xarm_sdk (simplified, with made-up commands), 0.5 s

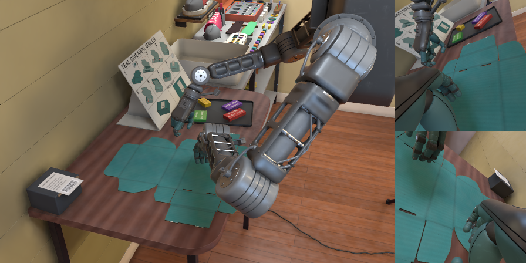R 542 -161 882, 10 -3 -99, 30 96 0, 29, tips 16 17 107, 16 77 108, 6 44 74, -10 41 66. L 382 36 894, 0 -1 -100, -56 83 -1, 78, tips 15 0 124, 21 -93 125, 4 -93 125, -12 -94 122. Base. Camera 71 1099 1741, 26 -80 -54, -95 -30 -2
right.set_servo_cartesian([541.7, -160.5, 881.6, -179.9, 6.3, 162.8])
right.set_gripper_position(257)
right.move_thumb(16.0, 16.6, 106.7)
right.move_index(16.0, 77.2, 107.6)
right.move_middle(5.7, 44.0, 74.1)
right.move_ring(-10.3, 40.6, 65.9)
left.set_servo_cartesian([381.8, 36.5, 894.0, -179.5, -0.3, -145.9])
left.set_gripper_position(691)
left.move_thumb(15.1, -0.2, 124.4)
left.move_index(21.1, -93.4, 125.4)
left.move_middle(4.4, -93.1, 125.2)
left.move_ring(-12.4, -93.8, 121.8)
base.move(0.0, 0.0, 0.0)

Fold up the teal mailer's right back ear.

right.set_servo_cartesian([504.9, -178.2, 870.2, -185.7, 0.5, 181.6])
right.set_gripper_position(256)
right.move_thumb(15.9, 16.5, 106.4)
right.move_index(15.8, 76.8, 107.3)
right.move_middle(5.7, 44.0, 74.0)
right.move_ring(-10.3, 40.6, 66.5)
left.set_servo_cartesian([381.8, 36.4, 894.1, -179.5, -0.3, -145.9])
left.move_thumb(15.2, -0.1, 124.3)
left.move_index(21.1, -93.5, 125.4)
left.move_ring(-12.5, -93.6, 121.8)
base.move(0.0, -0.1, 0.0)
